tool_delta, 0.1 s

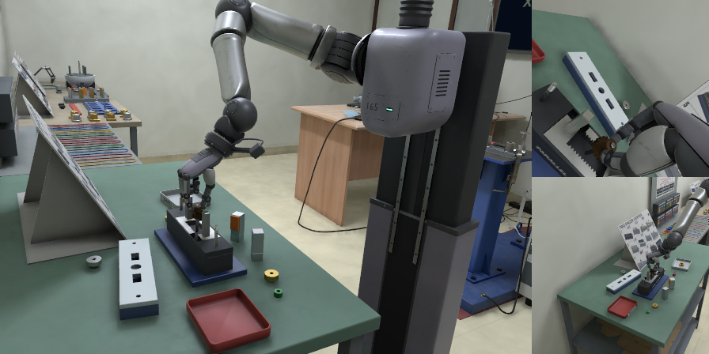R -122 327 803, 0 100 0, -87 0 -49, 4, tips 12 26 104, 13 50 106, 5 37 56, -8 34 50. Base. Camera 436, 2 31 95, 100 -5 0

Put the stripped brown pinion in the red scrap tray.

R504500469500500500496t501509497i502490496m500500499r500500498 B500500500
